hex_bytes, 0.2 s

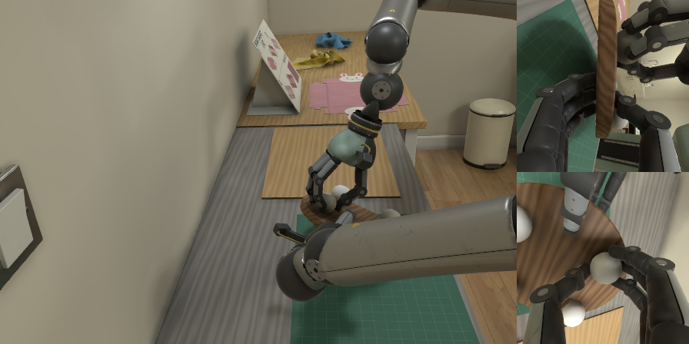R 105 491 824, -43 89 -14, -90 -44 -6, 35, tips 0 -23 144, 23 16 144, 0 29 147, -23 16 145. L 124 528 763, 39 31 87, 42 -90 13, 12, tips 0 16 143, 23 -14 146, 0 -14 146, -23 -13 146. Base. Camera 617, -3 45 89, 100 7 0

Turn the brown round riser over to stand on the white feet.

800800800800800800B6980076582780084E80E8008A981B80083680E800800800800800800FFF800800800800800800800800800800800800800800800
